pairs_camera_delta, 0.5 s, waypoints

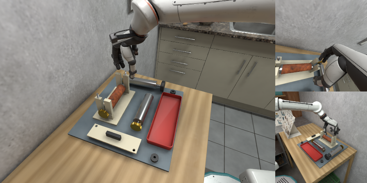R -53 -97 634, 3 73 68, -57 -54 62, 74, tips 21 18 176, 34 114 178, 9 114 178, -14 57 94, -31 56 84. Base. Camera 532, 0 -74 -67

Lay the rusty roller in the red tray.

position x=-51 y=+58 z=-19 rotation rx=-1.1 ry=-25.0 rz=-20.2 grip=-1 thumb thumb_x=+0 thumb_y=+0 thumb_z=+0 index index_x=+0 index_y=+0 index_z=-1 middle middle_x=+0 middle_y=+0 middle_z=+0 ring ring_x=+0 ring_y=+0 ring_z=+0 little little_x=+1 little_y=-1 little_z=+1 | base forward=+0 left=+0 turn_left=+0.0
